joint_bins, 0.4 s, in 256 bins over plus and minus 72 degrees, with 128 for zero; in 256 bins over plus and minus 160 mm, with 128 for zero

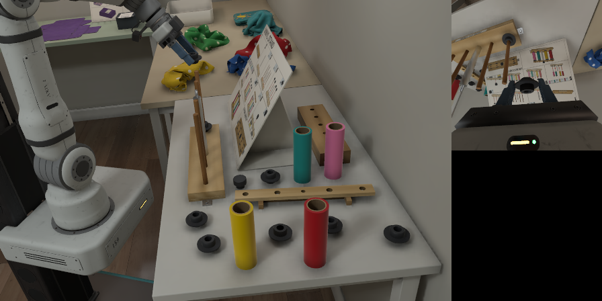R joints -78 -5 113 -38 62 84, 267 383 240, 58 10 -81, -16 99 1, 49. Torso joints 332. Camera 734 -673 623, -30 80 -53, 95 29 -9

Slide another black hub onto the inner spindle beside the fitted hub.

147 110 137 131 129 113 100 128
